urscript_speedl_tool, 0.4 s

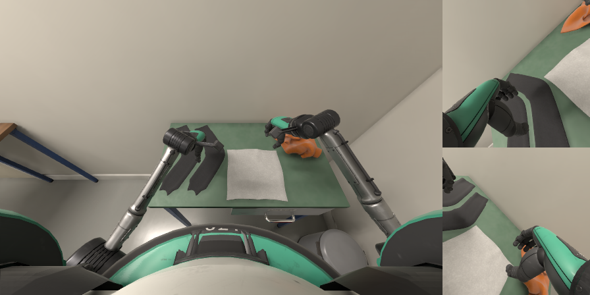R 197 448 363, -2 100 4, -25 -5 97, 44, tips 15 17 124, 21 76 125, 4 76 125, -12 77 122, -27 79 109. L -84 500 343, -1 100 0, -13 0 -99, 66, tips 15 -6 124, 21 -87 125, 4 -87 125, -12 -88 122, -28 -92 108. Base. Head 0 53. Camera 1420, 0 81 59, 100 0 0

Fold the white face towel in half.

speedl(in_tool([-0.102, 0.013, 0.124, 0.08, -0.02, 0.02]), a=5) # right
rq_move(138) # right
set_thumb([0.000, 0.000, 0.000]) # right
set_index([0.000, 0.000, 0.000]) # right
set_middle([0.000, 0.000, 0.000]) # right
set_ring([0.000, 0.000, 0.000]) # right
set_little([0.000, 0.000, 0.000]) # right
speedl(in_tool([0.197, -0.109, 0.039, 0.00, 0.01, 0.23]), a=5) # left
rq_move(125) # left
set_thumb([0.000, -0.004, 0.000]) # left
set_index([0.000, 0.012, 0.000]) # left
set_middle([0.000, 0.010, 0.000]) # left
set_ring([0.000, 0.011, 0.000]) # left
set_little([0.001, 0.013, 0.001]) # left
set_base([0.000, 0.000, 0.000])
set_head([0.00, 0.00])
